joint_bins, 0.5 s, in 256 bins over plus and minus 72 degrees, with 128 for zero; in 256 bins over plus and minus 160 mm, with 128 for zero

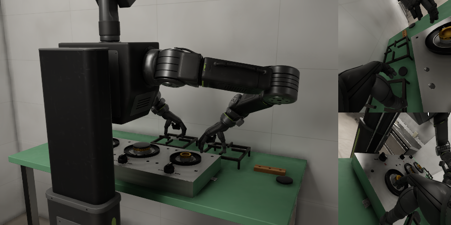R joints 69 72 -96 113 113 -60 -85, 347 -237 108, -1 1 -100, -37 93 1, 74, tips 13 -4 105, 20 82 105, 6 82 105, -8 34 55, -18 33 50. L joints 60 32 -83 103 54 -51 15, 471 -5 100, -1 0 -100, -52 86 1, 59, tips 12 -3 105, 20 -75 105, 6 -75 105, -8 -34 56, -18 -33 50. Torso joints 784. Base. Camera -734 -637 521, 86 47 -22, 48 -88 -1

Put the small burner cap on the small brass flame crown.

118 137 133 98 147 131 110 234 128 128 128 128 128 128 128 128 128 128 127 128 128 128 128 120 103 130 102 102 122 155 189 128 128 128 128 128 128 128 128 128 128 128 128 128 128 128 128 128 128 128
